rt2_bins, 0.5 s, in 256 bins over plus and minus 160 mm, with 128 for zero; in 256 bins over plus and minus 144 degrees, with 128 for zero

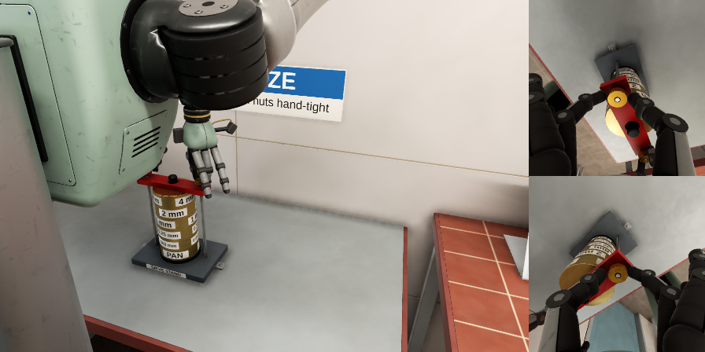R 371 -28 262, 0 2 -100, -61 -79 -1, 27, tips 0 -23 144, 23 93 137, 0 22 146, -23 93 136. L 370 128 261, 0 0 -100, 90 -44 0, 28, tips 0 24 145, 23 -95 135, 0 -22 146, -23 -92 137. Base. Camera -329 -433 650, 85 29 -43, 33 -94 1

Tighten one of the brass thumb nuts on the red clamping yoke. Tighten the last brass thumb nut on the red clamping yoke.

0 128 128 128 128 127 179 216 128 131 128 128 133 124 128 125 128 128 131 126 128 127 128 128 128 180 217 128 125 128 128 125 125 128 131 128 128 123 124 128 128 128
